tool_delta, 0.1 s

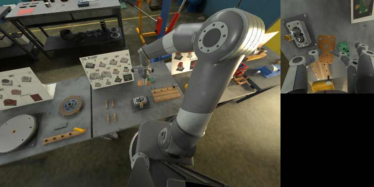R 34 645 493, 0 100 1, 1 -1 100, 33, tips 0 -29 176, 30 95 177, 0 27 178, -30 101 174. Base. Head 8 60. Camera 791, 0 87 50, 100 0 0

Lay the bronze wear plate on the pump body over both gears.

R515450496501500489485t500508498i500500500m500487496r500500500 B500500500 E500500
